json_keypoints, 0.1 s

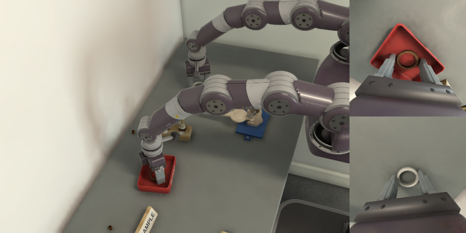R 607 -181 18, 0 0 -100, 87 49 0, 54. L 592 284 22, 1 0 -100, -69 72 -1, 64. Base. Camera 96 1052 1215, 32 -62 -72, -92 -37 -9
{"right": {"points": [606.2, -181.6, 137.5, 574.4, -199.4, 17.4, 638.9, -163.3, 17.7]}, "left": {"points": [590.8, 284.1, 142.4, 563.0, 314.6, 22.1, 621.3, 254.0, 22.7]}, "base": [0.0, 0.0, 0.000]}

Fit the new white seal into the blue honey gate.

{"right": {"points": [603.5, -179.6, 179.2, 576.0, -195.3, 59.1, 632.3, -164.4, 59.4]}, "left": {"points": [590.5, 284.6, 178.4, 563.0, 315.1, 58.1, 621.2, 254.5, 58.8]}, "base": [-0.1, 0.0, 0.000]}
